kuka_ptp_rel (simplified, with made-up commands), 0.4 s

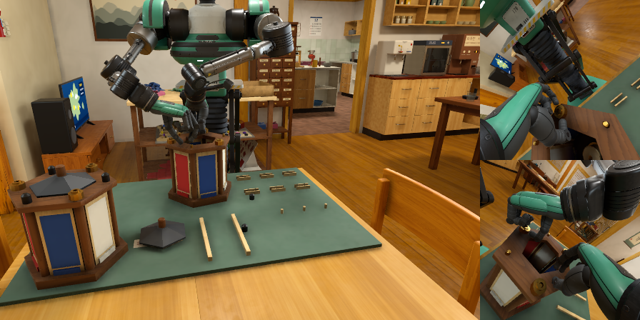R joints 50 21 -45 63 95 -81 -80, 502 -46 212, -4 24 -97, -20 95 25, 15, tips 15 32 124, 24 62 125, 6 62 125, -10 40 66, -21 39 60. L joints 80 11 -103 72 118 -89 -119, 365 -5 194, 0 1 -100, 100 6 0, 19, tips 17 -23 107, 17 -71 108, 7 -44 67, -10 -41 58, -22 -40 53. Torso joints 370. Base. Camera 1404 95 468, -94 2 -34, 2 100 0

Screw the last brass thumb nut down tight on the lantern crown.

R: PTP_REL {A1 -0.05, A2 -0.02, A3 0.00, A4 -0.13, A5 0.01, A6 0.02, A7 -0.15}
R: GRIP(27.5)
L: PTP_REL {A1 -0.30, A2 15.84, A3 0.21, A4 16.72, A5 -0.39, A6 27.38, A7 36.59}
L: GRIP(19.0)
L: SET_index({index_x 0.6, index_y 1.2, index_z -0.2})
L: SET_middle({middle_x 0.0, middle_y 0.5, middle_z 3.3})
L: SET_ring({ring_x 0.1, ring_y 0.7, ring_z 4.9})
L: SET_little({little_x 0.4, little_y -0.5, little_z 2.3})
